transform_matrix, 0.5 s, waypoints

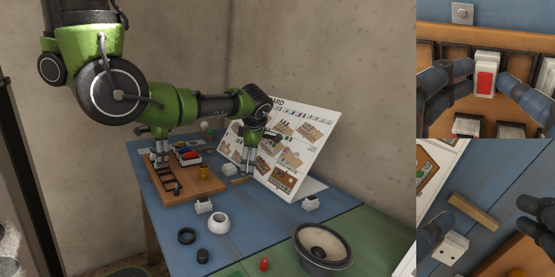R 513 -152 893, 0 0 -100, -77 -63 0, 57, tips 0 -38 145, 12 36 147, -12 36 147. L 292 70 872, -4 -7 -100, 8 99 -7, 19, tips 0 18 144, 12 -18 146, -12 -18 146. Base. Camera 73 -599 1226, 49 79 -36, 85 -52 3
right matrix: 0.633 -0.774 -0.004 0.513 -0.774 -0.633 -0.002 -0.152 -0.001 0.005 -1.000 0.893; gripper: 0.057; thumb: 0.000 -0.038 0.145; index: 0.012 0.036 0.147; middle: -0.012 0.036 0.147
left matrix: -0.996 0.080 -0.036 0.292 0.082 0.994 -0.067 0.070 0.031 -0.070 -0.997 0.872; gripper: 0.019; thumb: 0.000 0.018 0.144; index: 0.012 -0.018 0.146; middle: -0.012 -0.018 0.146
base: 0.000 0.000 0.000

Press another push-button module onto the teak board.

right matrix: 0.590 -0.807 -0.004 0.509 -0.807 -0.590 0.007 -0.174 -0.008 0.000 -1.000 0.907; thumb: 0.000 -0.037 0.145; index: 0.012 0.036 0.146
left matrix: -0.996 0.090 -0.016 0.291 0.091 0.992 -0.082 0.073 0.009 -0.084 -0.996 0.889; gripper: 0.027; thumb: 0.000 0.022 0.145; index: 0.012 -0.021 0.146; middle: -0.012 -0.021 0.146
